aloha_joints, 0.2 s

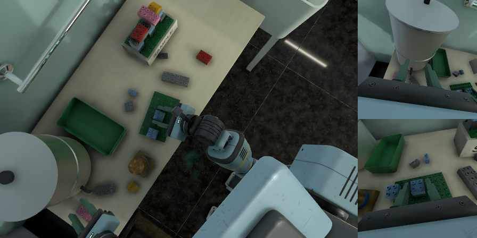R joints 36 -13 1 126 1 -76 163, 549 -187 44, 80 15 -58, 18 -98 0, 41. L joints 131 44 -93 126 -138 78 84, 580 148 229, 81 -7 -58, -9 -100 0, 40. Torso joints 309. Base. Camera 431 -139 1014, 6 -7 -100, -86 -51 -1
[2.285, 0.773, -1.628, 2.201, -2.416, 1.362, 1.459, 0.36, 0.627, -0.222, 0.013, 2.207, 0.017, -1.323, 2.846, 0.37, 0.309, 0.000, 0.000, 0.000]

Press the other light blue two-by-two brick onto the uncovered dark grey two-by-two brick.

[2.285, 0.773, -1.628, 2.201, -2.416, 1.362, 1.459, 0.36, 0.631, -0.222, 0.012, 2.207, 0.014, -1.330, 2.846, 0.41, 0.309, 0.000, 0.000, 0.000]
